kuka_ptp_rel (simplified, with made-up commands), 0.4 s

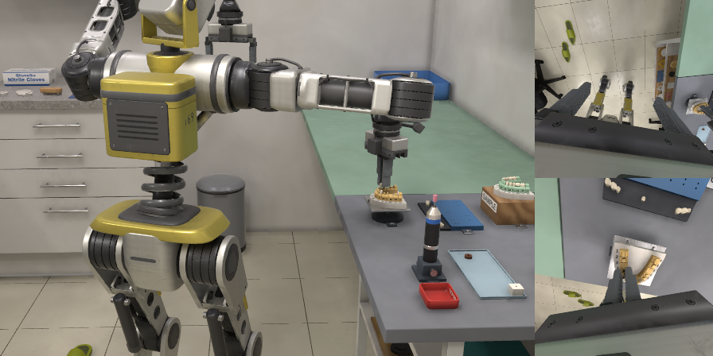R joints 91 100 -103 119 -96 79 64, 291 -445 91, 0 0 -100, -70 -71 0, 7. L joints 122 12 -96 86 121 -93 73, 404 -3 334, 0 0 -100, 0 -100 0, 110. Torso joints 416. Base. Camera -1240 -626 612, 90 29 -32, 30 -95 0

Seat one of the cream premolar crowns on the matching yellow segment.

R: PTP_REL {A1 -0.28, A2 -0.14, A3 -0.28, A4 -0.13, A5 -0.20, A6 -0.52, A7 0.06}
R: GRIP(5.5)
